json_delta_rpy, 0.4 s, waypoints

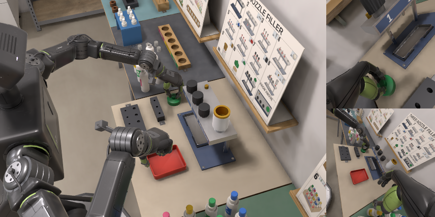R 371 -200 316, -1 0 -100, 76 65 -1, 45, tips 15 17 124, 24 77 125, 7 77 125, -10 40 65, -21 39 59. L 570 278 38, -1 -1 -100, -97 26 1, 13, tips 14 -32 124, 24 -60 126, 6 -60 125, -10 -40 63, -21 -40 57. Base. Camera 284 -775 1151, 15 66 -74, 96 -27 -5

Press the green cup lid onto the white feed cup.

{"right": {"position": {"x": 0.1, "y": 0.2, "z": 0.0}, "thumb": {"thumb_x": 0.1, "thumb_y": -0.1, "thumb_z": 0.0}, "index": {"index_x": 0.2, "index_y": 0.0, "index_z": 0.0}, "middle": {"middle_x": 0.1, "middle_y": 0.6, "middle_z": 0.0}, "ring": {"ring_x": 0.0, "ring_y": 0.0, "ring_z": 0.1}, "little": {"little_x": 0.4, "little_y": 0.2, "little_z": -0.5}}, "left": {"position": {"x": -8.7, "y": -9.6, "z": 54.3}, "rotation": {"roll": -0.2, "pitch": 0.2, "yaw": 0.3}, "grip": 0.00, "thumb": {"thumb_x": 3.1, "thumb_y": -20.0, "thumb_z": -7.0}, "index": {"index_x": -2.3, "index_y": 10.8, "index_z": -4.0}, "middle": {"middle_x": 0.2, "middle_y": 7.4, "middle_z": -3.4}, "ring": {"ring_x": 0.0, "ring_y": 0.0, "ring_z": -4.2}, "little": {"little_x": 0.1, "little_y": -0.4, "little_z": -2.8}}, "base": {"forward": 0.0, "left": 0.1, "turn_left": 0.0}}
